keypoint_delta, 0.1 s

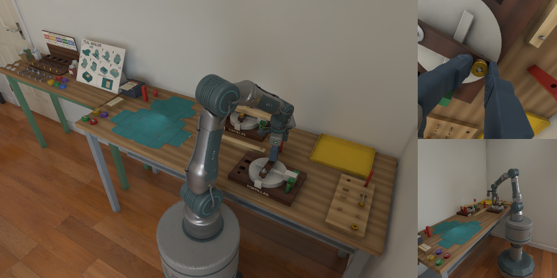R 277 885 1000, 2 100 6, 33 -6 94, 25. Base. Camera 987, -1 62 78, 100 2 0

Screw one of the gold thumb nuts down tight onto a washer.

R501500500507499523495502474 B500500500
